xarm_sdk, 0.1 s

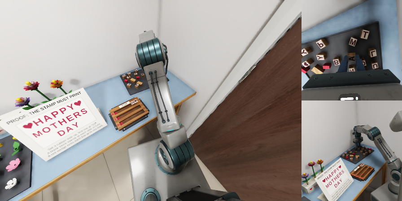R 665 -52 47, 0 1 -100, 2 -100 -1, 23. Camera -4 129 530, 59 -18 -79, -28 -96 0
arm.set_servo_cartesian([665.3, -52.4, 47.3, -179.4, -0.1, 1.0])
arm.set_gripper_position(176)

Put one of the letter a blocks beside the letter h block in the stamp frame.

arm.set_servo_cartesian([658.2, -48.2, 70.1, -179.4, -0.1, -1.0])
arm.set_gripper_position(0)
